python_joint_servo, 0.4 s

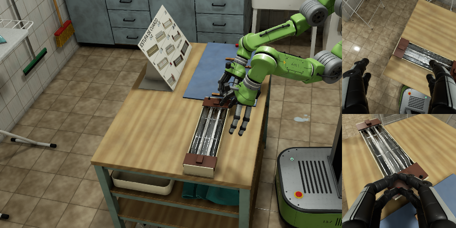R joints -18 -36 86 30 44 -53 58, 522 42 97, 45 52 -73, 76 -65 0, 0, tips 18 -7 146, 18 5 146, -18 5 146, -18 -7 146. L joints 30 -27 83 66 49 -120 116, 502 400 275, 43 8 -90, 21 -98 2, 126, tips 18 74 147, 18 -74 147, -18 -74 147, -18 74 147. Torso joints 777. Base. Camera 527 1486 1246, 13 -75 -65, -99 -9 -10
right.servo_j([-0.316, -0.624, 1.500, 0.522, 0.764, -0.920, 1.016])
right.gripper.move(0.000)
right.move_thumb(0.018, -0.007, 0.146)
right.move_index(0.018, 0.005, 0.146)
right.move_middle(-0.018, 0.005, 0.146)
right.move_ring(-0.018, -0.007, 0.146)
left.servo_j([0.522, -0.463, 1.444, 1.145, 0.857, -2.087, 2.026])
left.gripper.move(0.126)
left.move_thumb(0.018, 0.074, 0.147)
left.move_index(0.018, -0.074, 0.147)
left.move_middle(-0.018, -0.074, 0.147)
left.move_ring(-0.018, 0.074, 0.147)
torso.move(0.777)
base.move(0.000, 0.000, 0.000)

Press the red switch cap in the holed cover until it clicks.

right.servo_j([-0.316, -0.645, 1.527, 0.526, 0.756, -0.948, 1.037])
right.move_thumb(0.018, -0.004, 0.145)
right.move_index(0.018, 0.000, 0.144)
right.move_middle(-0.018, 0.001, 0.144)
right.move_ring(-0.018, -0.001, 0.144)
left.servo_j([0.521, -0.462, 1.448, 1.143, 0.859, -2.091, 2.030])
torso.move(0.776)
